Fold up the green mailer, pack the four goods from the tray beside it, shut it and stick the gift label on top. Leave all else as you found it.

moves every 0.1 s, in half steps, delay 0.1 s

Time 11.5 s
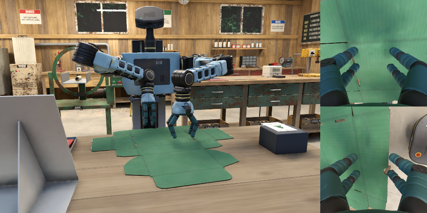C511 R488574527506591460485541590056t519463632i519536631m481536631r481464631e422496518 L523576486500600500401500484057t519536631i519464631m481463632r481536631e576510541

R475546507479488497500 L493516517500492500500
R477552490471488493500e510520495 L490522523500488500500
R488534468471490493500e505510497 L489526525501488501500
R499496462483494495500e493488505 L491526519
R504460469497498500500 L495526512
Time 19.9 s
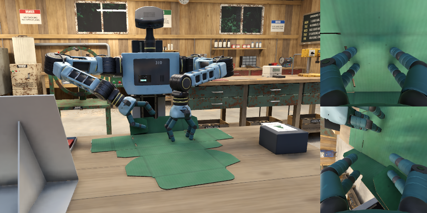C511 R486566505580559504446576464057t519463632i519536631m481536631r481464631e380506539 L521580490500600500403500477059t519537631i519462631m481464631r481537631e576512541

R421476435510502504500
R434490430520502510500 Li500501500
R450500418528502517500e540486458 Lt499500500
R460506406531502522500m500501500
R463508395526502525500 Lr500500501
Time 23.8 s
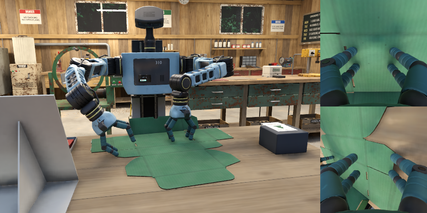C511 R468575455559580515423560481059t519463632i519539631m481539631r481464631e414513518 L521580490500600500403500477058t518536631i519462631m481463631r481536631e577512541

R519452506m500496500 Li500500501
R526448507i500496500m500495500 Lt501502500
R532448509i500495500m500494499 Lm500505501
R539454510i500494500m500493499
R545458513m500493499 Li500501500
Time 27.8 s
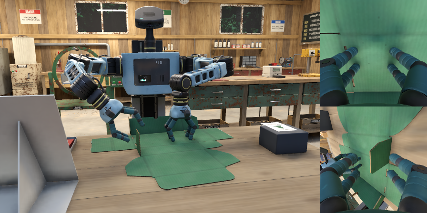C511 R474563457567572517430569482057t519463632i519536631m481536631r481464631e411508519 L521580490500600500403500477057t519536631i519463631m481464631r481537631e576512541

R373512550498498511500
R376512564498498511500e397478561 Lm500501501
R382516569498498511500
R398534573
R418550569499500507500 Lm500501501
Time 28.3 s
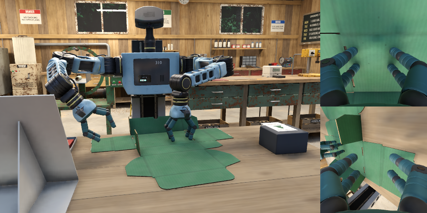C511 R448566467562577515425563481057t519463632i519536631m481536631r481464631e391505529 L521580490500600500403500477057t519536631i519463631m481464631r481536631e576512541

R449544551 Lt500500501
R475526528
Lm500501501r500497501
Lm500501501
hold
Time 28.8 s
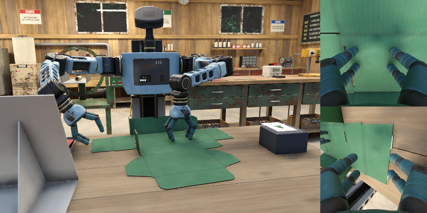C511 R436572476559579514423561481057t519463632i519536631m481536631r481464631e381506538 L521580490500600500403500477056t519536631i519464631m481463631r481536631e577512541

Lt500501500
R504508501
R507520504500498503500
R512526505
R517518505 Lr500498500
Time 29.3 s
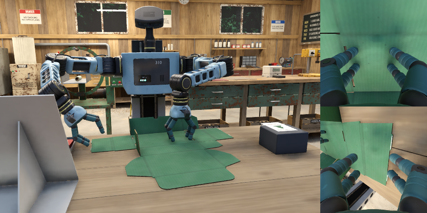C511 R437574476559580515423561480057t519463632i519536631m481536631r481464631e381507537 L521580490500600500403500477056t519536631i519464631m481464631r481536631e576512541

R520508504 Li500501500
R522502506
R519502506m500501500 Li500500501
hold
R510500504501500499500m500501500 Lt500502500
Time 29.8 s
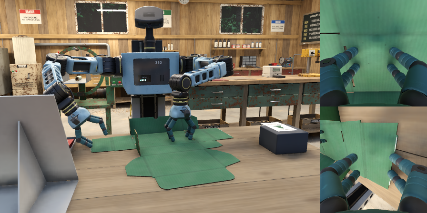C511 R440576477558580515422560480057t519463632i519537631m481537631r481464631e382507536 L521580490500600500403500477056t519536631i519464631m481463631r481536631e576512541

R509494502
R509486502 Lm500501500r500499500
R510476504m500499500
R510464504m500498500
R516454503i500496500 Li500499500
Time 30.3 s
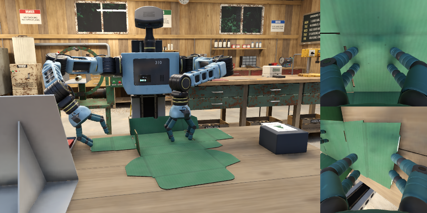C511 R440573477558580515422560480060t519463632i519540631m481539631r481464631e382507536 L521580490501600500403501477057t519537631i519464631m481463631r481536631e576512541

R523448507m500496500e500478503
R530446508i500494500m500495500
R539448510i500493500m500494500 Lr500500501
R545452513i500492500m500492500 Lt500501500
R550458513i500491500
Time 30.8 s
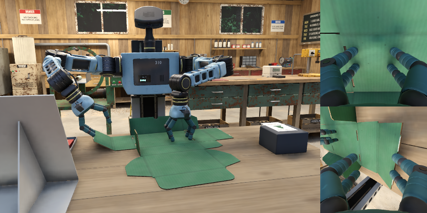C511 R444563478557580515422559480061t519463632i519541631m481541631r481464631e381502538 L521580490500600500403500477057t519537631i519464631m481463631r481536631e577512541

R555466514i500490500m500491500
R535468509i500491500m500492500 Lt500499500
R496466499m500494500 Lt500499500r500501501
R451482486i500499500m500499500
R417518479i500503500m500503500 Li500498500
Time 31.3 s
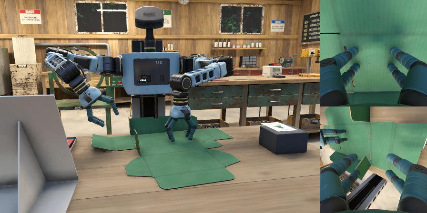C511 R450556479558580515422560480052t519463632i519532631m481532631r481464631e382500537 L521580490500600500403500477056t519537631i519465631m481464631r481537631e577512541

R415562478i500505500m500504500e493526502
R435596483m500504500e502530491
R465600491e508526488 Li500497500
R490586499
R516560506 Li500497501
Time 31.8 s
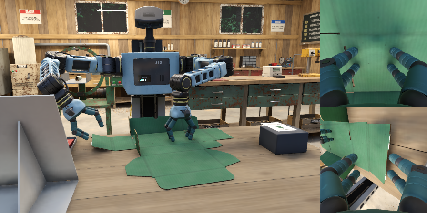C511 R436569476559579516423561480056t519463632i519536631m481536631r481464631e381504538 L521580490500600500403500477057t519537631i519464631m481463631r481536631e577512541

R542532513
R562498518501500496500 Lr500501500
R573462520503500484500
R570430517506500476500
R560410516508500470500
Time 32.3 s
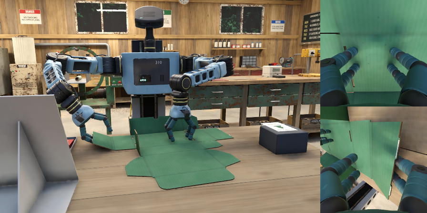C511 R445572478562577517426564481057t519463632i519536631m481536631r481464631e382506536 L521580490500600500403500477057t519537631i519464631m481463631r481536631e576512541

R558400516508500467500
R560402516509500465500
R572410521509500465500e503492497 Lr500502501
R584422523511500467500
R595438526509500468500i500498500m500498500
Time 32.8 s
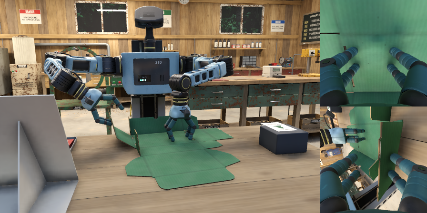C511 R458552482577560520442580485058t519463632i519538631m481538631r481464631e381505537 L521580490500600500403500477057t519537631i519463631m481463631r481536631e576512541

R604454528508500470500
R596472527507500474500
R579488522505500483500
R553498515i500497500m500500501 Lr500503501
R530500508m500501500
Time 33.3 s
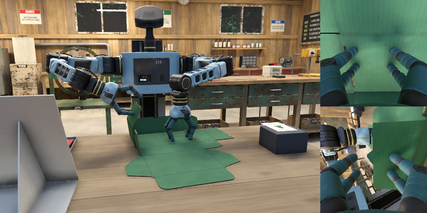C511 R477545486586545523457589489058t519463632i519537631m481536631r481464631e384506534 L521580490500600500403500477057t519537631i519464631m481463631r481536631e576512541

Ri500498501
hold
Ri500501500
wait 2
Ri500502500
hold
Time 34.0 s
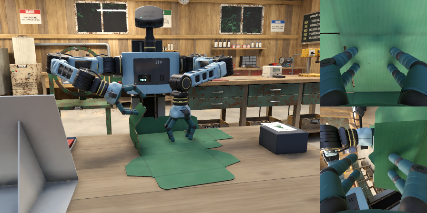C511 R479545487587544523458590489056t519463632i519535631m481537631r481464631e385506533 L521580490500600500403500477057t519537631i519464631m481463631r481536631e576512541

R503502500 Li500497501
Lr500504501
Ri500503500 Lm500501501
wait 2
R516502503500500497500
R527502508501502496500e509498492 Li500496500
R527502508 Lm500501500
R510500504500500500500i500502500 Lr500504500
R464494489497500513500
